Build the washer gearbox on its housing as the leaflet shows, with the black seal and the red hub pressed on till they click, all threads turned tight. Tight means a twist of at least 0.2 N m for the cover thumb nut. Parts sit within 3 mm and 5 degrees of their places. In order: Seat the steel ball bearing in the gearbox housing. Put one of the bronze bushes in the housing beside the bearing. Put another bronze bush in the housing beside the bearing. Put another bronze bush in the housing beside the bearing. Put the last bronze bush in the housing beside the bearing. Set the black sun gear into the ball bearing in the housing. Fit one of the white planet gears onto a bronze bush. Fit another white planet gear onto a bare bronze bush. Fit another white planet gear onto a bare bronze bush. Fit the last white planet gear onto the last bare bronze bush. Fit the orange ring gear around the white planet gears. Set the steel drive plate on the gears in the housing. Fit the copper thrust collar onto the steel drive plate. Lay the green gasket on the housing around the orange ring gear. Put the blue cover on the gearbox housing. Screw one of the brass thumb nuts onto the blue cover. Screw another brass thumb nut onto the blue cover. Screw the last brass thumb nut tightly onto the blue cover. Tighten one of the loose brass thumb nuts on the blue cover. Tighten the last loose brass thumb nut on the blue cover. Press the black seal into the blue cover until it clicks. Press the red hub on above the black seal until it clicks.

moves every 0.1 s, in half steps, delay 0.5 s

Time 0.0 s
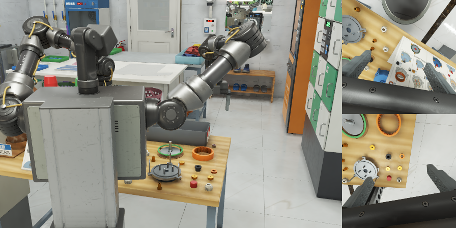C519 R548618608500600500600500506110e567533550 L433617576500600500400500494110e373532584

hold
R500496500 L500496500
R500484500e500486500 L500486500e500486500
R500470500e500470500 L500470500e500470500
R500454500e500454500 L500454500e500454500
R499444498e497448499 L499444498e499448496
R499442498e497448497 L499444498e499448496
R497448499e499452498 L499450498e499452498
R500452500e500452500 L500452500e499452498
R500454500e500452500 L500452500e500452500
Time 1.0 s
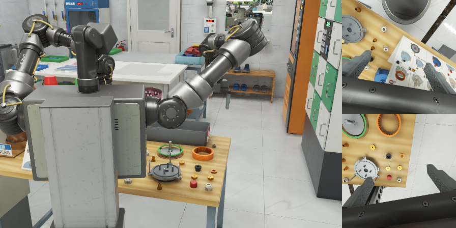C519 R548615608500600500600500506110e567531550 L433614576500600500400500494110e373529584

R500454500e500452500 L500452500e500452500
R499454498e500454500 L497454499e501454502
R498452501e501454502 L498454501e500454500
R500454500e500454500 L500454500e500456500
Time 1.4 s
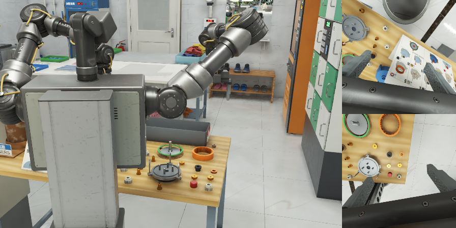C519 R548605608500600500600500506110e567521549 L433604576500600500400500494110e372519583

R500456500e500456500 L500456500e501456502
R500462500e503458501 L500462500e501458504
R500472500e506466504 L500472500e503466507
hold
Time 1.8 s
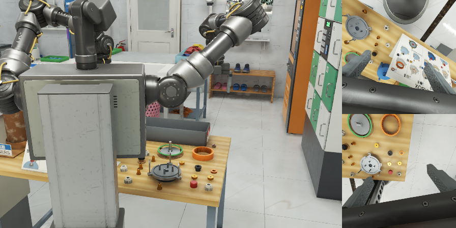C519 R548596608500600500600500506110e567512549 L433595576500600500400500494110e372510583

R500496500 L500496500
hold
hold
hold
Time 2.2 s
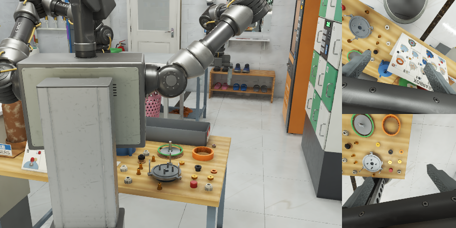C519 R548587608500600500600500506110e567503549 L433586576500600500400500494110e372502583

hold
B500500498
B501500492
B502500484
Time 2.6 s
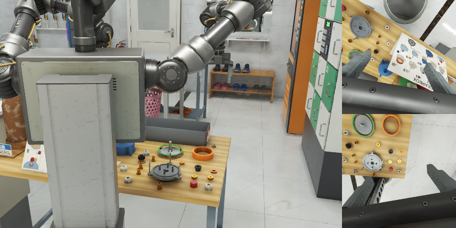C519 R548586608500600500600500506110e567501550 L433585576500600500400500494110e373499584

B502500476
B503500469
R503500497 B503500461
B504500454
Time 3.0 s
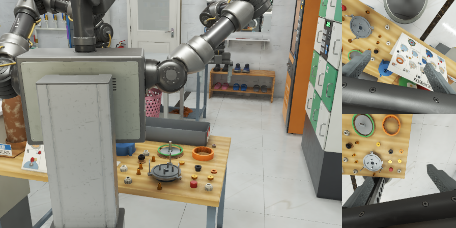C519 R548586608500600500600500506110e567501550 L433585576500600500400500494110e373499584

L502500499 B505500447
B506500440
B506500434
R501500497 B506500430
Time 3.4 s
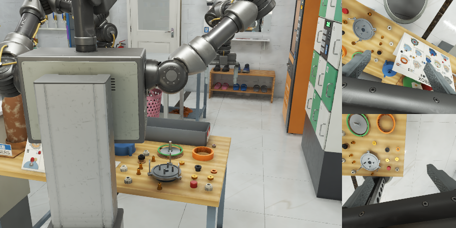C519 R555586602500600500600500500110e570501542 L438585577500600500400500500110e378499589

B507500425
B508499422
B508499420
B508499415
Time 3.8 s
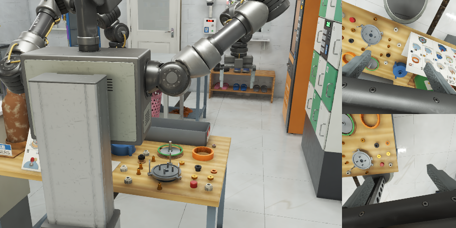C519 R569586584500600500599500485110e576501523 L450585577500600500401500515110e393499598

B508499414
B508499413
B508499413
R499498498 B508499414
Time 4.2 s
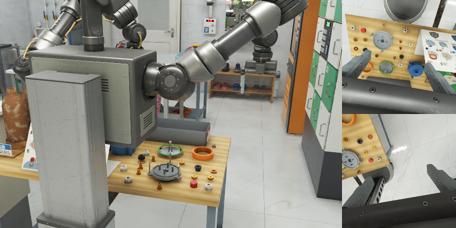C519 R585586556500600500593500464110e578501495 L467585575500600500407500536110e415499607

B508499414
B508499416
B508499420
B507499423
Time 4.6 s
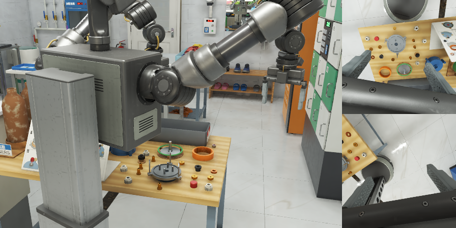C519 R596586521500600500581500442110e574501463 L486585568500600500418500558110e444499612

B506499428
B506499431
B506499437
R499500503 B505499443
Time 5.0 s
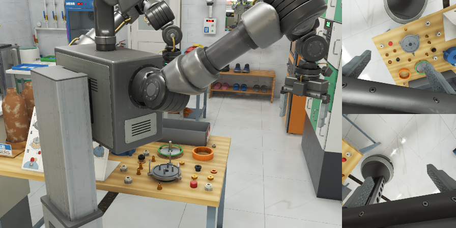C519 R597586483500600500565500424110e561501433 L502585557500600500435500576110e472499610

B505499449
B504500456
R501498502 B504500462
R501498502 B502500470
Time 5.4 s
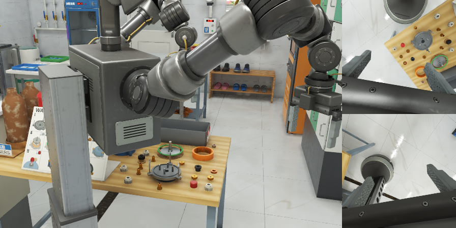C519 R590586452500600500547500412110e545501410 L514585544500600500453500588110e496499602

B502500477
L499500503 B501500486
R500498504
hold
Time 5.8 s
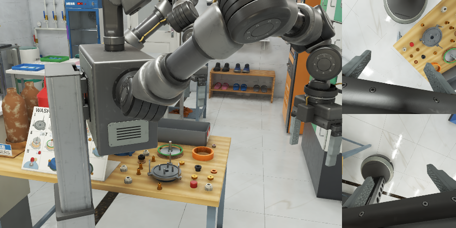C519 R582586431500600500533500405110e531501397 L520585533500600500467500594110e511499594

hold
hold
hold
hold
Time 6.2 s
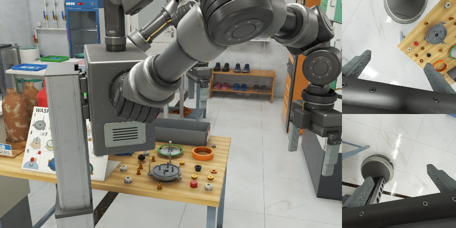C519 R577586422500600500526500403110e523501392 L522585528500600500474500597110e518499589

L505510519500488500460
L511520545500472500460
L520536576500452500460
L526548597500440500460
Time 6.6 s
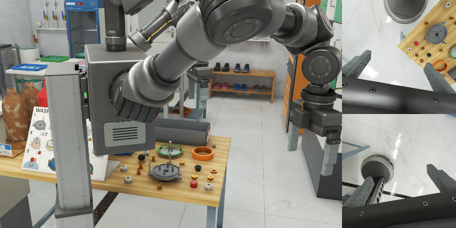C519 R577585422500600500526500403110e523501392 L522585528500600500474500597110e518499589

L527556607500432500460
L528556609500430500460e495544594
L527556607500430500473e479526587
L527556607500430500500e473526583
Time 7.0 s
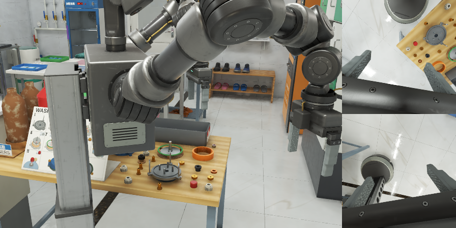C519 R577586422500600500526500403110e523501392 L523586531500600500467500594105e519501592

L527556605502432499500
L527556605502432499500
L527558607500432500500
L527556607499430498500
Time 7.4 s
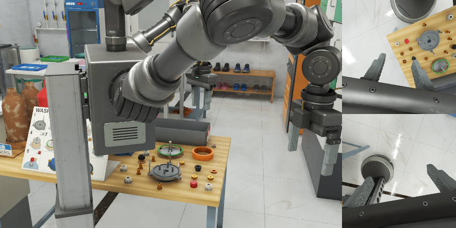C519 R577585422500600500526500403110e523501392 L528596551500600500431500572047e520509609

L528558609502430499500
L527558607502430499500e468548563
L527558607502430499500
L529558605501430497500
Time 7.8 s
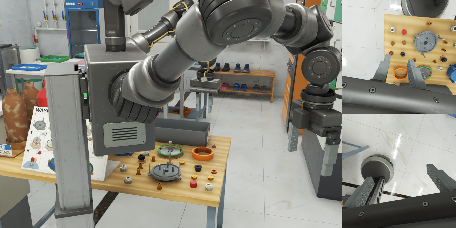C519 R576585422500600500526500403110e523501392 L534607571499600500406499534034e515516625

L528558603500432500500
L529560605500430500500
L529560605500430500500
L528562603501432497500
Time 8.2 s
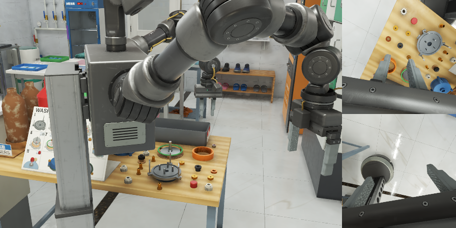C519 R577585422500600500526500403110e523501392 L539618591499600500401499488034e510527640

L528564603501432497500
L527566601502432499500
L526568599502430499500
L528570596502430499500
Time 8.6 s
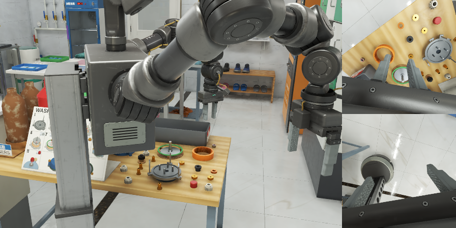C519 R577585422500600500526500403110e523501392 L545630611499600499417499445034e504537649

L527572595499430498500
L527576590499432498500
L527582588501430497500
L526588580502432499500
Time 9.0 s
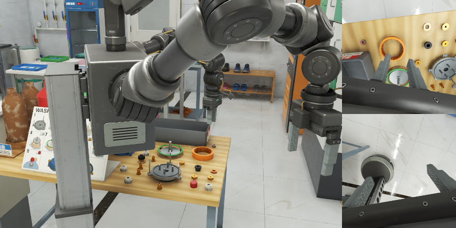C519 R577585422500600500526500403110e523501392 L550642631499600500450499414034e500547654

L522592571502432499500
L520594554499436498500
L515578533501452497500
L509556514501468497500
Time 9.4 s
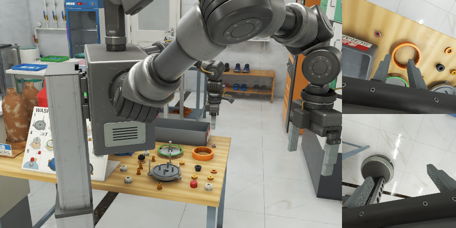C519 R577585422500600500526500403110e523501392 L555656650499600499494499400034e501558655

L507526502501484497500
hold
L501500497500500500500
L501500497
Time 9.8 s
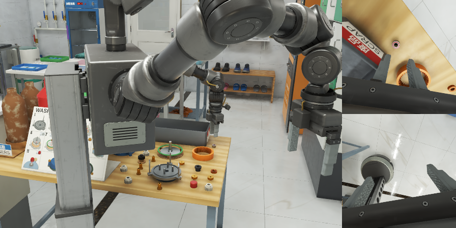C519 R577585422500600500526500403110e523501392 L558673664499600500538500407034e507573648

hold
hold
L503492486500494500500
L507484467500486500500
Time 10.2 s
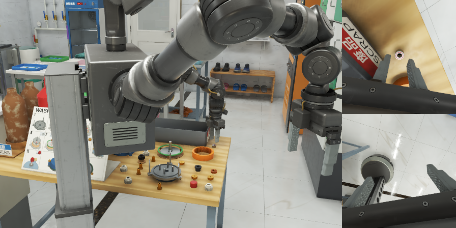C519 R577585422500600500526500403110e523501392 L559680666500600500552500414034e510580644

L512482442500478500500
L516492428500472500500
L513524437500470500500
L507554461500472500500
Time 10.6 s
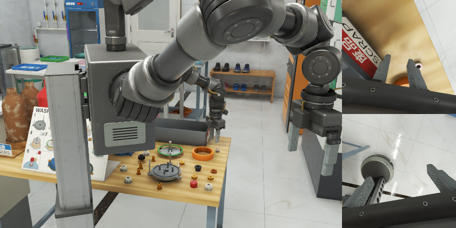C519 R577585422500600500526500403110e523501392 L560680666500600500551500414034e510580644

L501562485500482500500
L502544495500490500500
L502522499
hold
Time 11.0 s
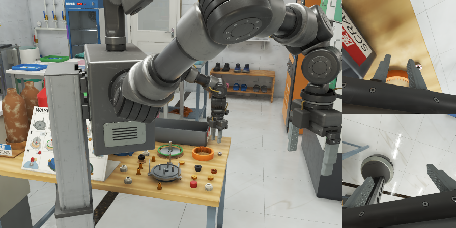C519 R576585422500600500526500403110e523501392 L561678657500600500561500421034e509578645

hold
hold
hold
L500486500500504500500
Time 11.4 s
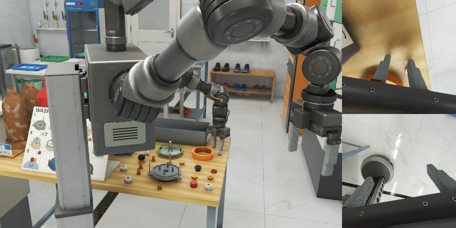C519 R577585422500600500526500403110e523501392 L562688652500600500572500430034e511585641

L499470498500508500500
L501456491500516500500
L501456480500524500500
L506468464498530501500
